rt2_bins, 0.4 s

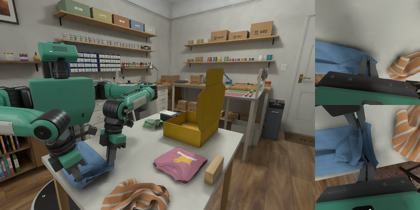R 670 -93 45, -2 21 -98, 99 11 0, 3. L 656 22 44, 4 -20 -98, 99 10 2, 7. Base. Camera 1152 -174 401, -72 64 -25, 66 75 0

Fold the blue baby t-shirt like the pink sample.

0 115 126 159 128 126 128 248 116 127 156 128 126 128 248 128 128 128
